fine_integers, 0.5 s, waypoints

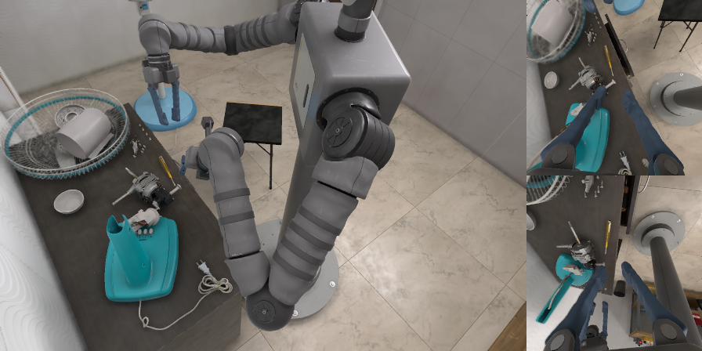R 473 -136 935, -7 42 -90, -68 -68 -27, 30. L 393 77 933, 35 -44 -83, -93 -4 -38, 34. Camera 293 672 1675, -10 -61 -79, -99 8 7
47263,-13555,93515,-25606,9876,3099,2999,39320,7670,93252,20326,-21477,9097,3404

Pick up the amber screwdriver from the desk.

52063,-10149,82830,-23941,14909,5901,2699,39329,7684,93255,20308,-21461,9104,3404
